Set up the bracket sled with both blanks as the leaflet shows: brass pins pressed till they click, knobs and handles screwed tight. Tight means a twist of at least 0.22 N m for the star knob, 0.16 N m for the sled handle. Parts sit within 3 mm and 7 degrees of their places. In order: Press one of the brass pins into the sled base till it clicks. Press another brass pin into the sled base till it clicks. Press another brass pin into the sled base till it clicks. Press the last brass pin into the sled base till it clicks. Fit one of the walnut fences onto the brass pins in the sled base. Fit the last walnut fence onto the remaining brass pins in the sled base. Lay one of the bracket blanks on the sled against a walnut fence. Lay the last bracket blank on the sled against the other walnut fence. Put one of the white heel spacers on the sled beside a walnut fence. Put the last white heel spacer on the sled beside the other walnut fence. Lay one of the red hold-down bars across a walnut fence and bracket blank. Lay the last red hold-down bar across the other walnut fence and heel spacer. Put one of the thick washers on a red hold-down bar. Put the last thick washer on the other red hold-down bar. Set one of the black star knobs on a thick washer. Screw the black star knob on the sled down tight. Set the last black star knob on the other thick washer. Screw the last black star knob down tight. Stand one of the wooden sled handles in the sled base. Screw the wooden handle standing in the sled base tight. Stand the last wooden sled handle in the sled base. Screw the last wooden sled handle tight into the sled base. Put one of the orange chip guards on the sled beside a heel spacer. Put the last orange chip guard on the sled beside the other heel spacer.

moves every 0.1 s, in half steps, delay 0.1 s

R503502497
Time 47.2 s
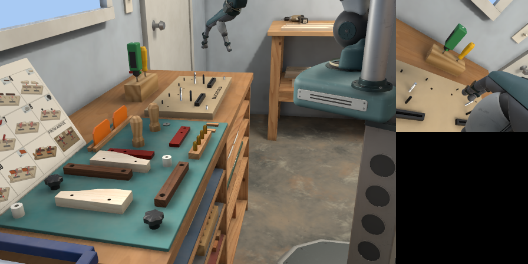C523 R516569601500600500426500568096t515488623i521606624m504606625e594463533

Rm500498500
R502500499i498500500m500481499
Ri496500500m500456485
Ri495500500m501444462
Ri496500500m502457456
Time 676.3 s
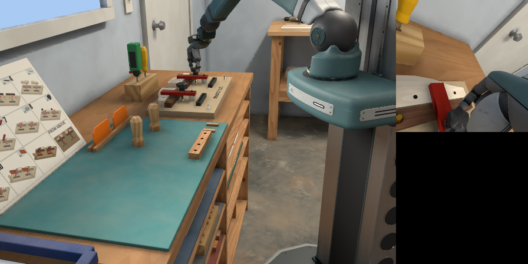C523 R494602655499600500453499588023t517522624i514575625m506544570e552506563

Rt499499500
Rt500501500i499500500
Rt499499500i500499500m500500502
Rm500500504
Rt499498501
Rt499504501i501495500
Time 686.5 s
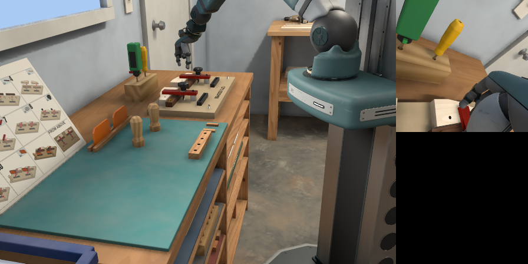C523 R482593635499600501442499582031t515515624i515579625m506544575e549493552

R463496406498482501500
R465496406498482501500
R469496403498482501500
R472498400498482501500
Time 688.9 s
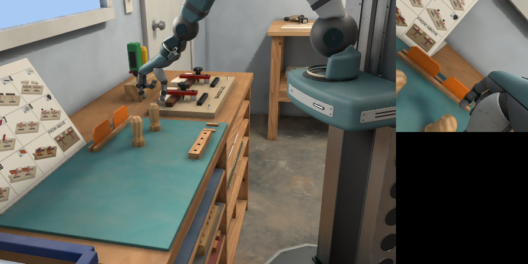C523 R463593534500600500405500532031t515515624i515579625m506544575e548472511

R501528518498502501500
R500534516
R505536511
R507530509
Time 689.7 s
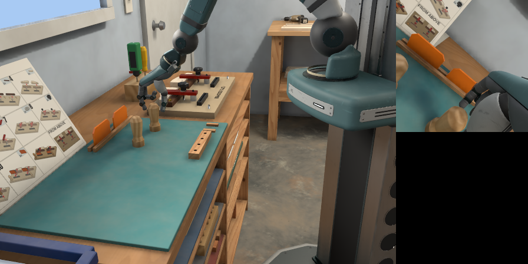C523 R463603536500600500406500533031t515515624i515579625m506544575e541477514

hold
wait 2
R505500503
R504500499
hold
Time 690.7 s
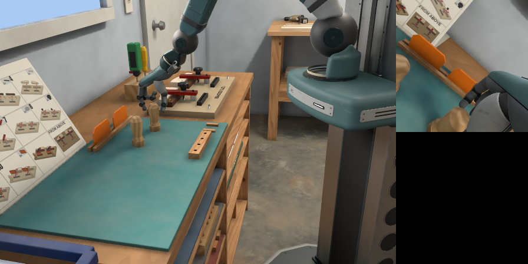C523 R463603535500600500406500533031t515515624i515579625m506544575e541477514

R503500510
R501500510
hold
R505500509
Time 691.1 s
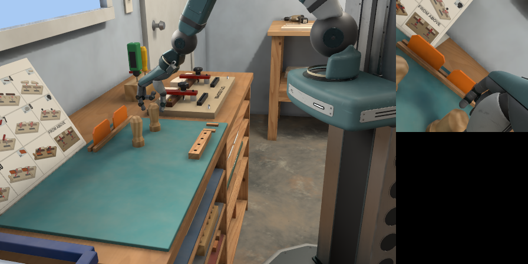C523 R462603535500600500406500533031t515515624i515579625m506544575e541477514

hold
hold
R510502507
R513502509
R511500509
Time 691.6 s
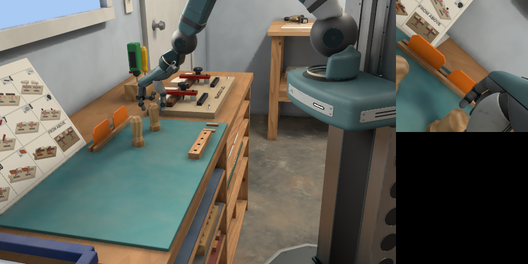C523 R462603535500600500406500533031t515515624i515579625m506544575e541477514

hold
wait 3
Rt500505500i500495500
hold
Ri500495500
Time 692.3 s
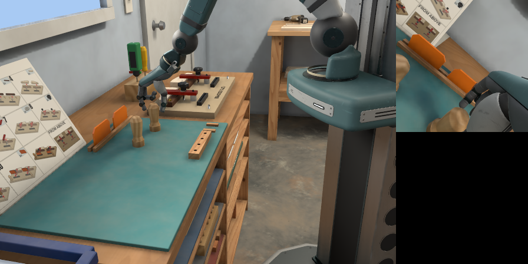C523 R463603535500600500406500533031t515515624i515579625m506544575e541477514

Rt500504500i500495500
Ri500494500
Rt500503500i500494500
Rt500503500i500494500
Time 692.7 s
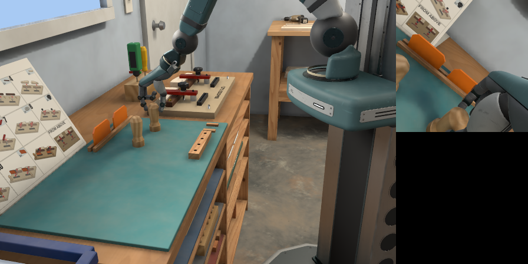C523 R463603535500600500406500533021t515521624i515571626m506544575e541477514

Rt500504500i500499500
Rt500504499i501494498m500500499
Rt501510498i502488497m500500497
Rt501515496i502483495
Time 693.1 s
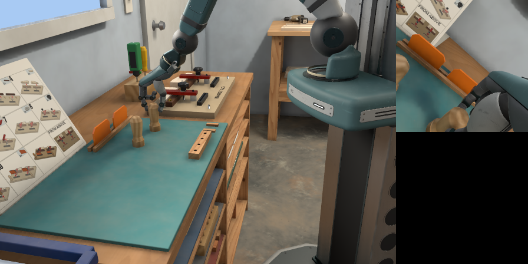C523 R463603536500600500406500533019t515523624i515569626m506544574e541477514

Ri502485496m500500497
Rt501516496i502485496m500500497
Rm500500497
Rm500500497
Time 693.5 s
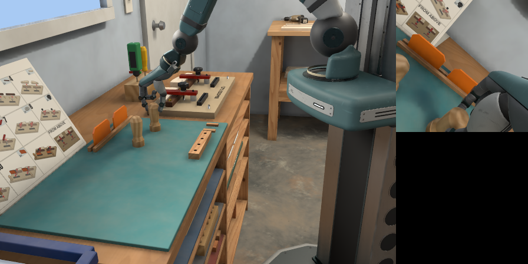C523 R463603536500600500406500533017t515523624i516567625m506544571e541477514

hold
Rm500500497
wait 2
R507500510m500500497
hold
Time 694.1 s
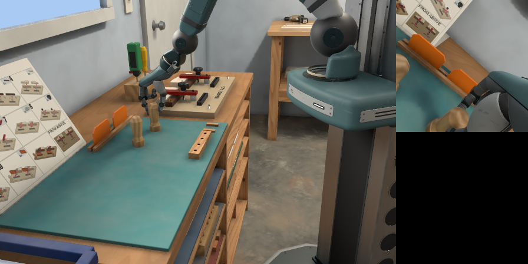C523 R463603535500600500406500533017t515524624i516567625m507544566e541477514

hold
Rt502515497m500501498
hold
R507494509
R505470517498502501500
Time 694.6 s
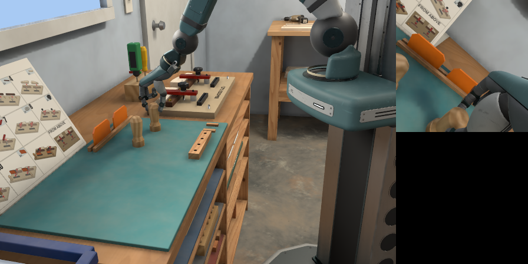C523 R463603536500600500406500533017t515524624i516567625m507545563e541477514

R505444532500504500500
R504436559500508500500
R505444586500514500500
R506452602498518501500
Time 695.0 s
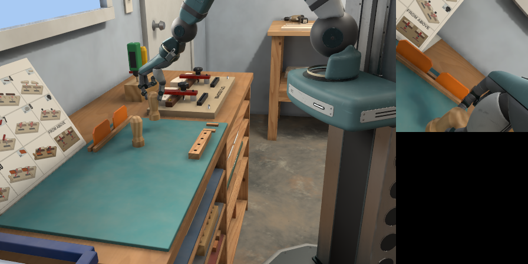C523 R462593541500600500407500537018t516524624i516567625m507545562e547473514

R512456609499518502500
R519460611501516502500
R523464612501516502500
R525470611500518500500
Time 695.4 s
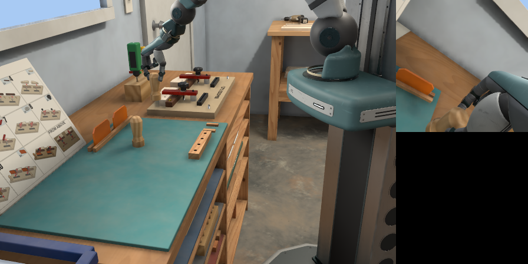C523 R462584559500600500412500548018t516524624i516567625m507545562e551472519

R531474610500518500500
R534478607501518502500
R537484602502518501500
R544490604502516499500
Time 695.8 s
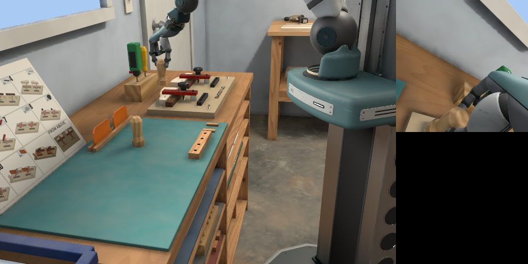C523 R467578584500600500421500561018t516524624i516567625m507545562e553473525

R549494607500518500500
R552498604501518502500
R555498601502516501500
R561500599502516501500
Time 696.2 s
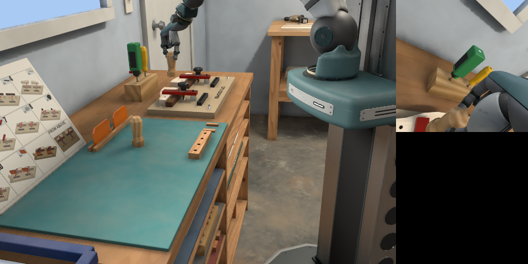C523 R474576603500600500429500571018t516524624i516567625m507545562e554476533

R565500598501518502500
R566500596501516502500
R570500593500516500500
R575500589500516500500
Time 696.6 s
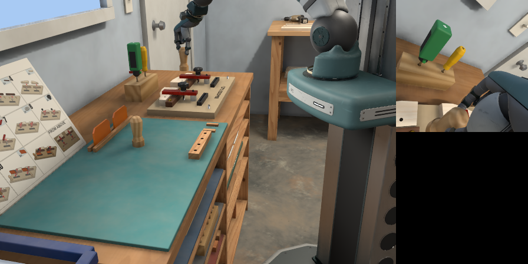C523 R484576623500600500439499579018t516524624i516567625m507545562e556480541

R579500588501516502500
R580498586502516501500
R583500583501514502500
R587500580501514502500
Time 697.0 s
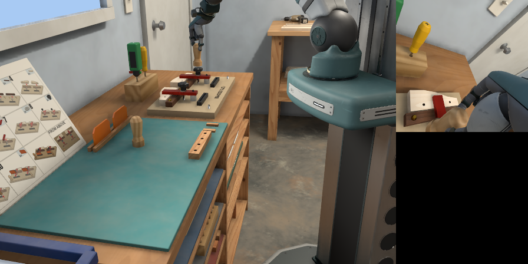C523 R500576643500600501451499587018t516524624i516567625m507545562e560484549

R588502577501514502500
R591506574501514502500
R595508571501514502500
R595518565501514502500
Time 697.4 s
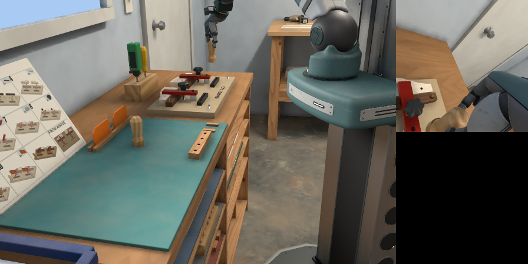C523 R515577659500600501462499592018t516524624i516567625m507545562e564490557

R589532558502512501500
R567550539502508501500
R543562521501504502500
R527558507
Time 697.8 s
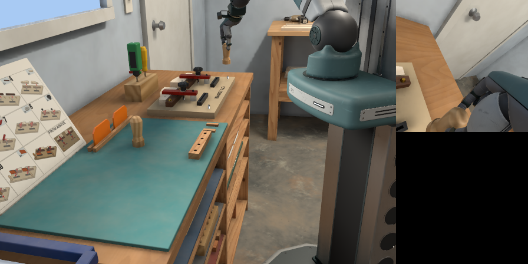C523 R529582670500600501471499596018t516524624i516567625m507545562e569496564

R519544503
R517526501
hold
hold
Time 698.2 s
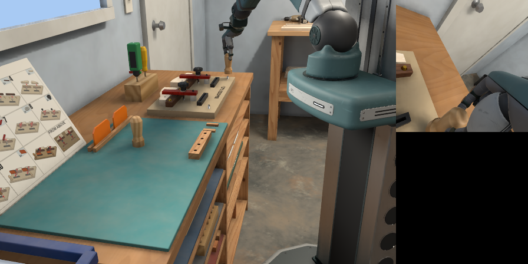C523 R532593671500600501472499596018t516524624i516567625m507545562e569501567

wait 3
R516500500
R520500497
R522500496
hold
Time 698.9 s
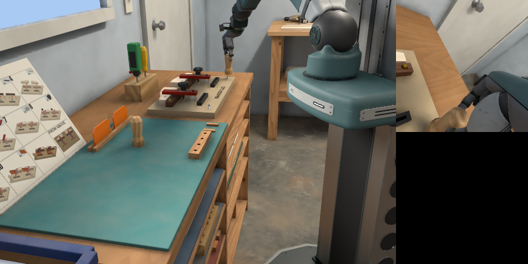C523 R532594671500600501472499596018t516524624i516567625m507545562e569500567

hold
R515500500
R508506498500496500500
R503510495500494500500
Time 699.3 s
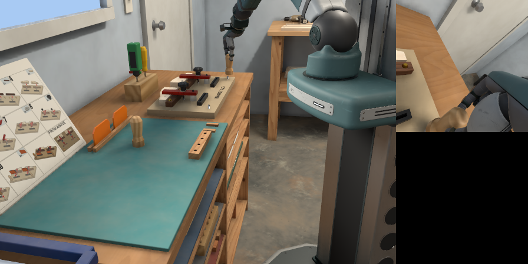C523 R532594670501600502472499596018t516524624i516567625m507545562e569500567

R505508496t503516496
hold
hold
R513502503
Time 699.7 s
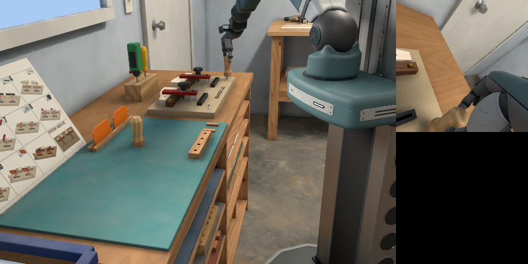C523 R531595669501600502470499595018t517524624i516567625m507545562e568500567

R511504503
hold
hold
hold
R515504502
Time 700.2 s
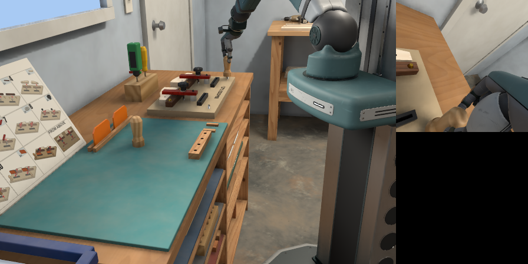C523 R530596670501600502470499595017t517524624i516567625m507545562e568501567

R516506504500498500500t500515496
R514504504
hold
hold
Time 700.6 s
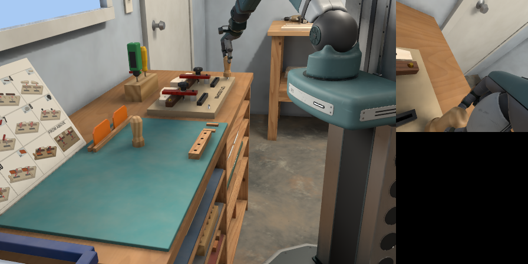C523 R531596670502600502469499595017t517524624i516567625m507545562e568501568

R513504501
R515504500
hold
R516504500
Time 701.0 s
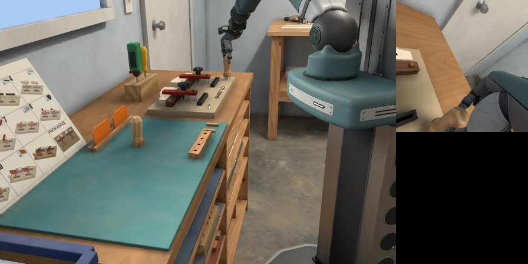C523 R530596670502600502469499595017t516524624i516567625m507545562e568501567

R516504500
R517504501
R518504503
hold
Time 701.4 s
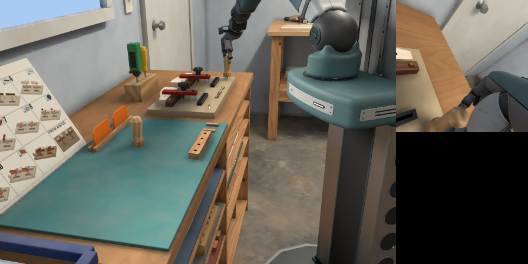C523 R531596670502600502469499595017t516524624i516567625m507545562e568501567

R516504504
hold
R513504503
hold
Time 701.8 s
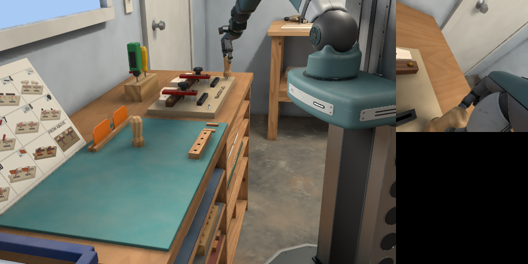C523 R531596670502600502469499595017t516524624i516567625m507545562e568501568

R513504503
hold
R515506500
R515508500
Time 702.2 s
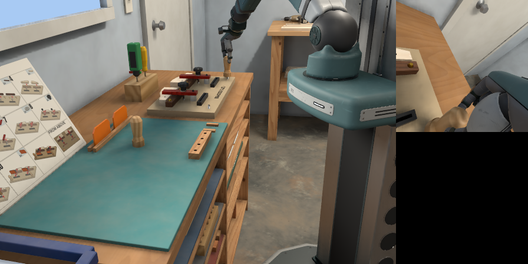C523 R530596670502600502469499595017t516524624i516567625m507545562e568502568

R515510500
hold
hold
hold
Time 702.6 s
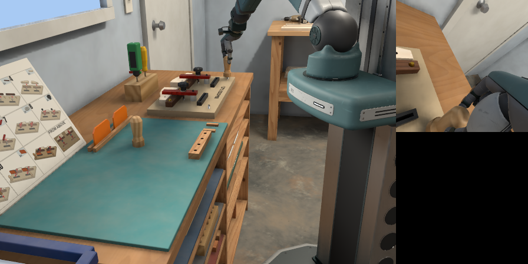C523 R530597670502600502469499595017t517524624i516567625m507545562e568502568

hold
R515502502
R515504502
R515508502
R515510500
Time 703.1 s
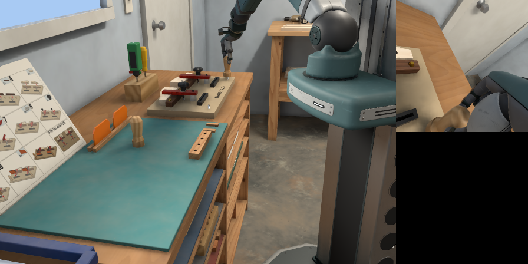C523 R531597670502600502469499595017t516524624i516567625m507545562e568502568

R515512500
hold
hold
hold
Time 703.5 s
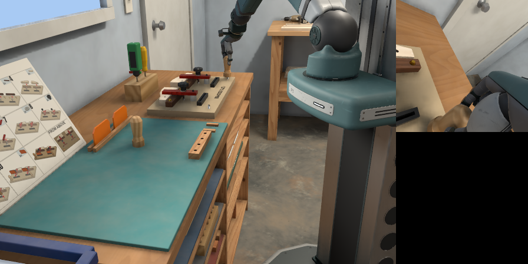C523 R531598670502600502469499595017t516524624i516567625m507545562e568502568

hold
Rt501515496m500500501
Rt500501499i500499499m500500502
Rt500495500i500505500
Rt495496500i504504500m500500503
R515500502t489499500i511501500
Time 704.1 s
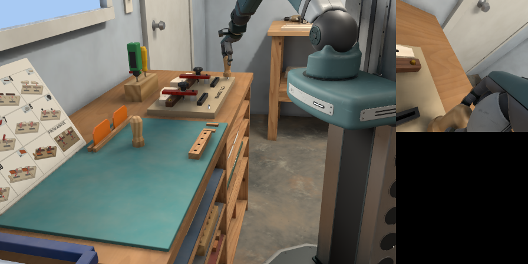C523 R531599670502600502469499595019t516523623i516568625m506545564e568502568

Rt483505500i516495500m500499502
Rt484508500i514492500m500500502
Rt493510500i507491500
Rt504513500i498488498
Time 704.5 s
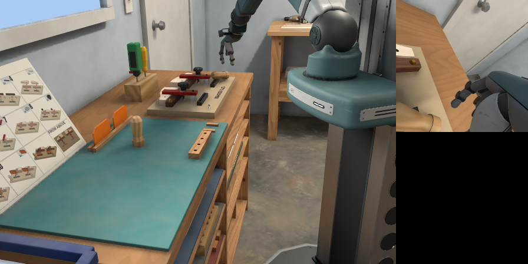C523 R531599670502600502469499595016t500524624i531566625m506544566e568502568

Rt511516499i492484496m500500501
Rt514511499i492487496
hold
Rt507501499i497498498m500500501
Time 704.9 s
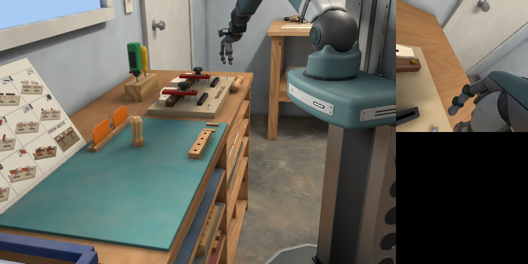C523 R531599670502600502469499595000t508540623i526550622m506545568e568502568

Rt504499499i498500499
Rt504499498i497501499
Rt505500498i497501500
Rt506501498i496501500
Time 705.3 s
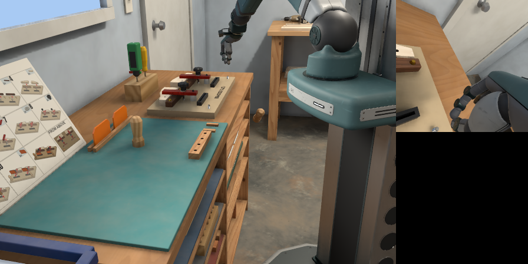C523 R531599670502600502469499595000t514541622i523549621m506545569e568502568

Rt506502498i496501500
Rt506502498
Rt502485503i496515504
Rt500483503i496517504
